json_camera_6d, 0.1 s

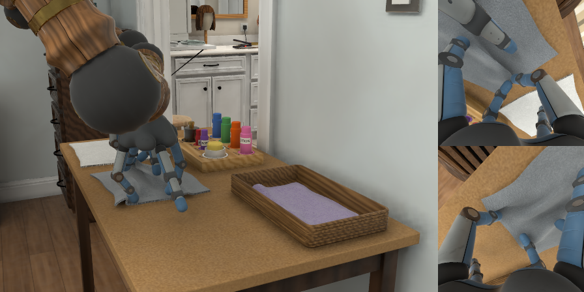R -149 100 1076, 1 96 28, 84 -16 51, 63, tips 0 -40 179, 146 0 158, 0 43 180, -143 0 160. L -212 31 1262, 0 96 27, -84 14 -52, 2, tips 0 13 175, 116 0 177, 1 -8 173, -127 0 173. Base. Camera 408, 0 -96 -27
{"right": {"position": [-0.149, 0.100, 1.076], "rotation": [-0.538, -0.228, 0.811, 0.843, -0.157, 0.515], "gripper": 0.063, "thumb": [0.000, -0.040, 0.179], "index": [0.146, 0.000, 0.158], "middle": [0.000, 0.043, 0.180], "ring": [-0.143, 0.000, 0.160]}, "left": {"position": [-0.212, 0.031, 1.262], "rotation": [0.539, 0.227, -0.811, -0.842, 0.144, -0.519], "gripper": 0.002, "thumb": [0.000, 0.013, 0.175], "index": [0.116, 0.000, 0.177], "middle": [0.001, -0.008, 0.173], "ring": [-0.127, 0.000, 0.173]}, "base": [0.000, 0.000, 0.000]}

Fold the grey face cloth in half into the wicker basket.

{"right": {"position": [-0.152, 0.103, 1.076], "rotation": [-0.538, -0.226, 0.812, 0.843, -0.151, 0.516], "gripper": 0.066, "thumb": [0.000, -0.043, 0.180], "index": [0.145, 0.000, 0.158], "middle": [-0.001, 0.042, 0.181], "ring": [-0.147, 0.000, 0.156]}, "left": {"position": [-0.212, 0.031, 1.262], "rotation": [0.539, 0.227, -0.811, -0.842, 0.144, -0.520], "gripper": 0.000, "thumb": [0.000, 0.006, 0.171], "index": [0.115, 0.000, 0.177], "middle": [0.000, 0.000, 0.168], "ring": [-0.130, 0.000, 0.171]}, "base": [0.000, 0.000, 0.000]}
